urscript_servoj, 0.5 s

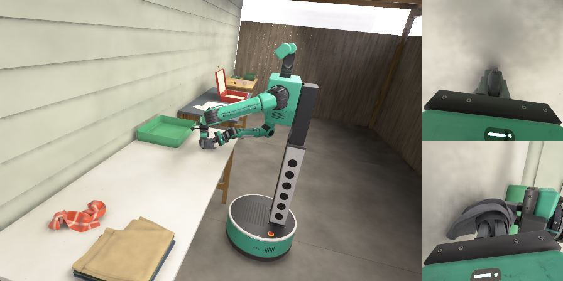R joints 2 7 -47 101 -30 -43 121, 523 57 48, 83 32 -46, 36 33 87, 9. L joints 69 22 -104 85 71 -68 -91, 564 72 23, 0 0 -100, 35 -94 0, 13. Torso joints 758. Base. Camera 76 1769 845, 22 -89 -40, -95 -28 10
servoj([0.0385, 0.1192, -0.8239, 1.7547, -0.5213, -0.7552, 2.1102]) # right
rq_move(234) # right
servoj([1.2042, 0.3876, -1.8068, 1.4874, 1.2345, -1.1799, -1.5813]) # left
rq_move(225) # left
set_torso([0.758])
set_base([0.000, 0.000, 0.0000])

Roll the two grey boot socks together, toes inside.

servoj([0.0325, 0.1341, -0.8357, 1.7734, -0.5305, -0.7647, 2.1267]) # right
rq_move(233) # right
servoj([1.2021, 0.3851, -1.8057, 1.4785, 1.2377, -1.1789, -1.5836]) # left
rq_move(236) # left
